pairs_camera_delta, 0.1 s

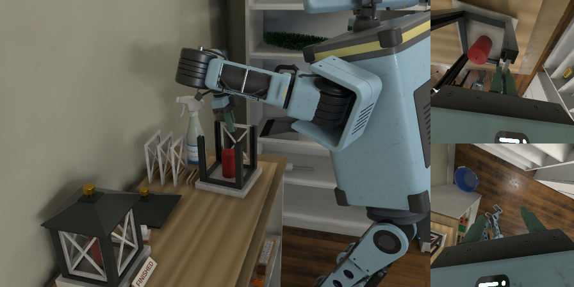R 584 -381 1685, 4 89 46, 95 -18 25, 77. L 58 -54 1442, 27 90 34, 42 -43 80, 5. Base. Camera 783, -5 -89 -45

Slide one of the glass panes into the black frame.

R: position x=+0 y=+0 z=+0 rotation rx=+0.0 ry=+0.0 rz=+0.0 | L: position x=+0 y=+4 z=+1 rotation rx=-0.2 ry=+0.2 rz=-0.2 grip=-5 | base forward=+0 left=+0 turn_left=+0.0
